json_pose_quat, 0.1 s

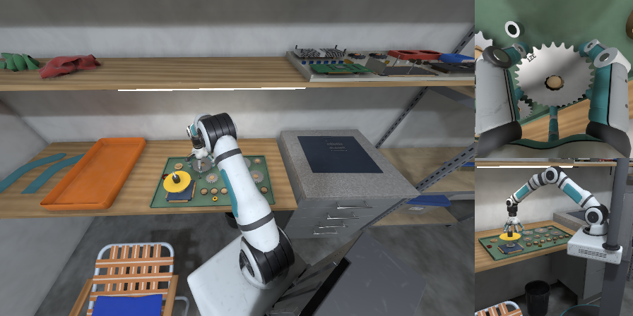R 692 -90 38, 0 0 -100, 83 -56 0, 125, tips 0 -71 147, 67 -22 147, 42 57 147, -42 56 147, -65 -22 147. Base. Camera 9 138 781, 57 -42 -71, -59 -81 0
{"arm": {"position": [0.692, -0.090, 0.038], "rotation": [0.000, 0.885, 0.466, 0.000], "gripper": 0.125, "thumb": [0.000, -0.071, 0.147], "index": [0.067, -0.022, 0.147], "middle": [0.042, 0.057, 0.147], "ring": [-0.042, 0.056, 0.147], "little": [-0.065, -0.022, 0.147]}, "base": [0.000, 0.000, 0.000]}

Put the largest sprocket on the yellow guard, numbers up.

{"arm": {"position": [0.692, -0.091, 0.052], "gripper": 0.111, "thumb": [0.000, -0.066, 0.147], "index": [0.059, -0.020, 0.147], "middle": [0.037, 0.050, 0.147], "ring": [-0.036, 0.050, 0.148], "little": [-0.058, -0.019, 0.148]}}
